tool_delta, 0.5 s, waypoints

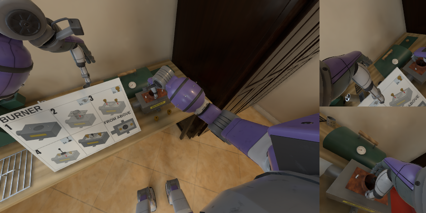R -37 490 431, 0 100 0, -37 0 93, 51, tips 15 13 124, 25 79 125, 6 79 125, -10 41 62. L -248 247 325, 0 100 0, 25 0 -97, 96, tips 15 12 123, 21 -106 124, 4 -106 125, -13 -107 122. Base. Head -14 56. Camera 580, 0 83 56, 100 0 0

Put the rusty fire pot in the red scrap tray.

R499499479501500500485t502520497i498486498m499488497r500501497 L500500500 B500500500
